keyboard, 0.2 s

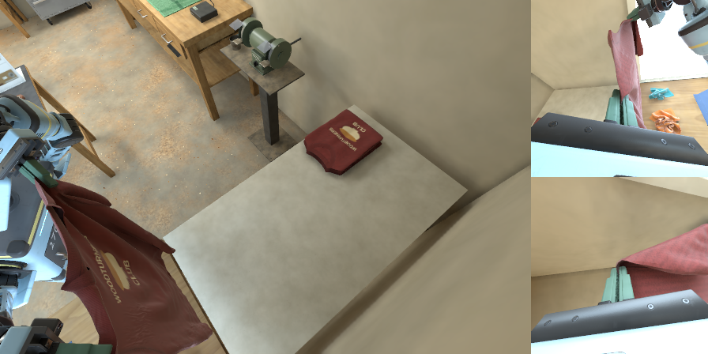R -299 488 -48, 94 34 -3, -34 91 -26, 2. L -523 488 266, 68 45 -58, -73 43 -53, 2. Base. Camera 1215, -6 88 48, 100 7 0

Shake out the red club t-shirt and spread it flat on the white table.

R> x2 L> f1 x2
